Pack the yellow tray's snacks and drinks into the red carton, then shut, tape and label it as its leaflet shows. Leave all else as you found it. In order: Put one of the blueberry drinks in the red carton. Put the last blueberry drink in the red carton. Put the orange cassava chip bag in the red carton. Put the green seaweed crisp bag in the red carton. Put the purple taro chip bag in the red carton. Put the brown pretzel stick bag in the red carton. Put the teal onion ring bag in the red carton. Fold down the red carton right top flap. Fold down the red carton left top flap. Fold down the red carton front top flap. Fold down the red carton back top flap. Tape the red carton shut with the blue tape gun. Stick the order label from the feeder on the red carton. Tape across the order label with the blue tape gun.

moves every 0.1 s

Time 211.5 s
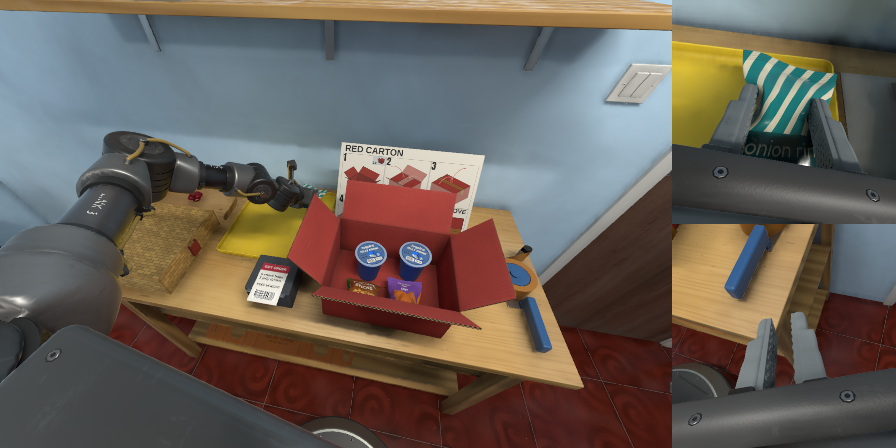C546 R649630274478562575596500528014e650546174 L477641422526560576595500468044e411564344 E520546

hold
hold
hold
L499496499
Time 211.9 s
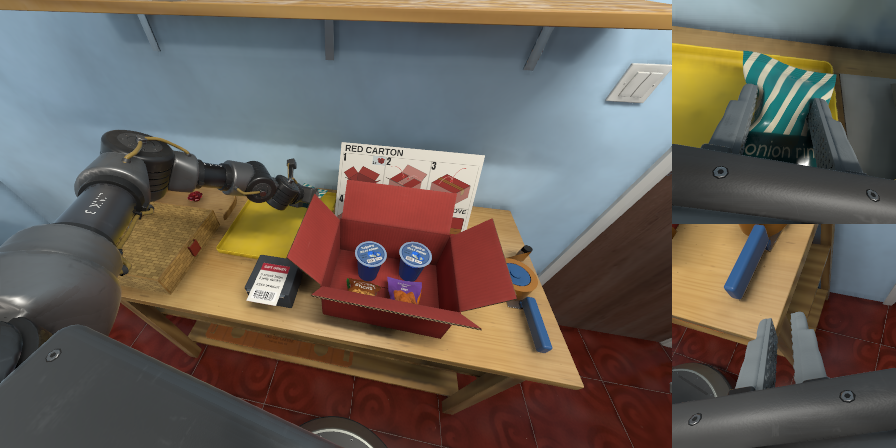C546 R649630274478562575596500528014e650546174 L477641422526560576595500468044e411564343 E520546

L493479495499500500500
L486460490498500501500e479471494
L483449487498500501500e474464492
L483447486498500501500e475465490
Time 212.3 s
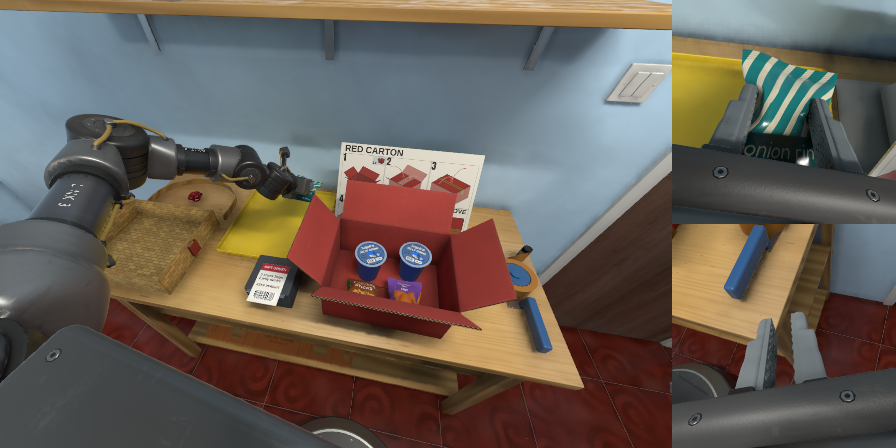C546 R649630274478562575596500528014e650546174 L472628419525562575595500467044e404554341 E520546

L486448484497499501500e478467488
L490449481495499501500e484467490
L500456472493499502500e494467493
L510461465492499502500e505466497
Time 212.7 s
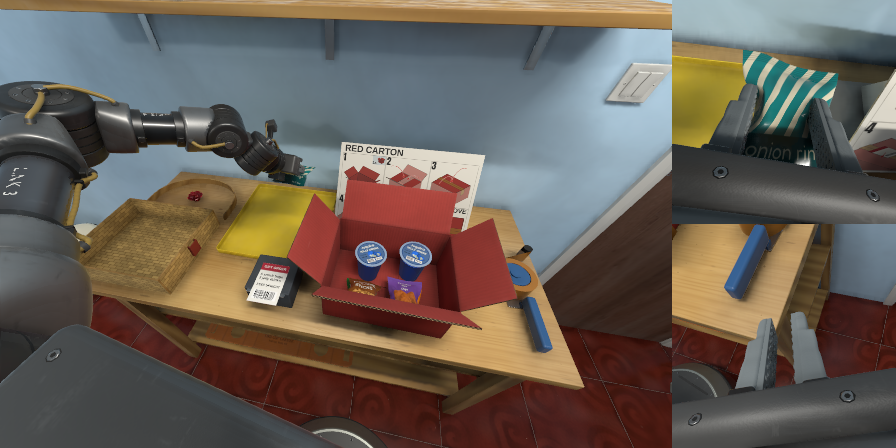C546 R649630274478562575596500528014e650546174 L469608410524566571595500468044e397541337 E520546

L521470459491499503500e520467503
L527477457490498503500e530468506
L532484455489498504500e537468507
L534490456489498504500
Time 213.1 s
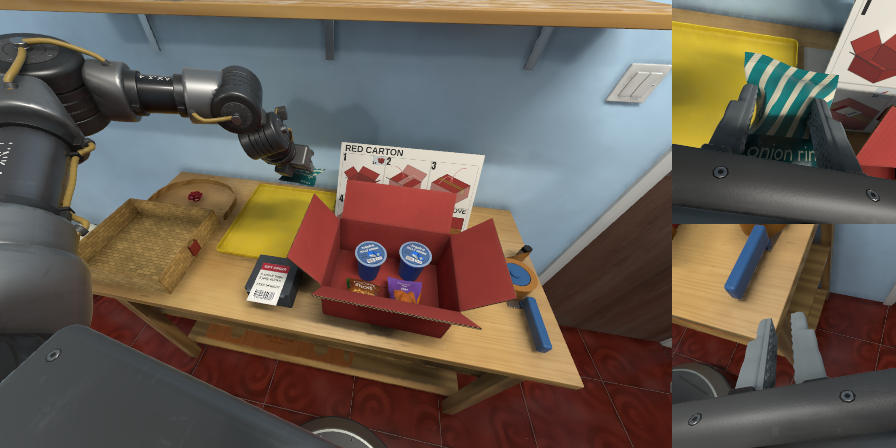C546 R649630274478562575596500528014e650546174 L478598393520575562595499470044e406528339 E520546

L536494456489498504500
L538497456489498503500e549477505
L539500456489499503500e552472500
L539500456489499503500e552473497
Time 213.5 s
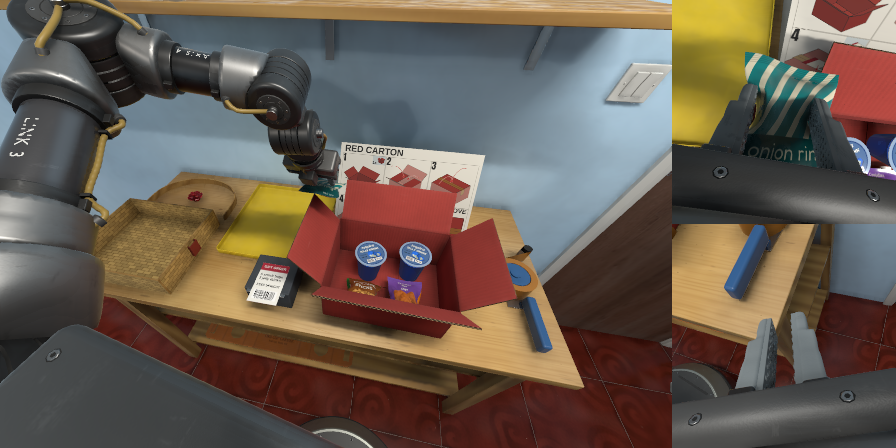C546 R649630274478562575596500528014e650546174 L493597376516585551596499472044e425518341 E520546

L539502456489499503500e553479495
L539504456490498503500e553480492
L538505458490499503500e552484490
L538507458490499503500
